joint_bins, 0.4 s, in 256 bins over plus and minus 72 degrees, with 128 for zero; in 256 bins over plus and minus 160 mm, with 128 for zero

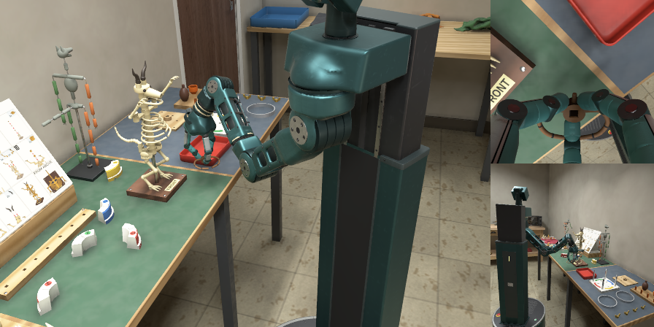R joints 101 44 89 33 -105 141, 38 -518 861, 0 0 -100, -70 71 1, 17, tips 0 -13 152, 13 8 152, -19 11 153. Torso joints 528. Base. Camera 762 598 1592, -54 -68 -50, -76 64 -4

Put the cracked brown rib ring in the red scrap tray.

129 130 123 125 133 130 4 128 128 128 128 128 128 128 128 128 128 128 128 128
